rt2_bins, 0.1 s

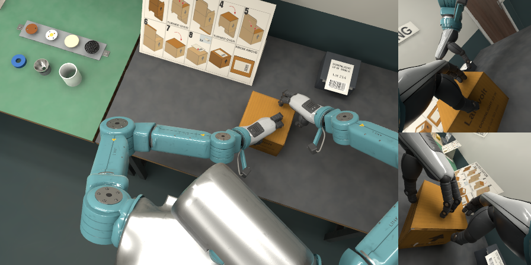R 520 -91 969, 12 17 -98, 57 80 21, 62, tips 15 8 124, 21 85 126, 4 85 125. L 446 -45 947, 32 -22 -92, -75 54 -39, 66, tips 15 -6 125, 21 -87 126, 4 -88 125. Base. Camera 12 24 2102, 30 11 -95, 32 -95 0

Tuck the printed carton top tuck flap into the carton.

0 128 128 128 128 128 128 90 128 128 128 128 128 128 128 128 128 128 128 128 128 128 128 80 128 128 128 128 128 128 128 128 128 128 128 128
